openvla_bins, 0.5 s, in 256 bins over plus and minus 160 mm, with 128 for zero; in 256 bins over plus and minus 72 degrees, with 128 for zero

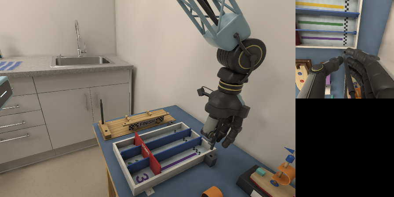R 230 134 497, -1 89 45, 88 -21 43, 7, tips 0 -16 176, 30 11 178, 0 15 178, -30 13 178. Camera 1217, 6 -91 -42

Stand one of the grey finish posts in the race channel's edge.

131 138 132 128 128 128 0 128 129 127 128 128 128 128 127 128 128 127 128
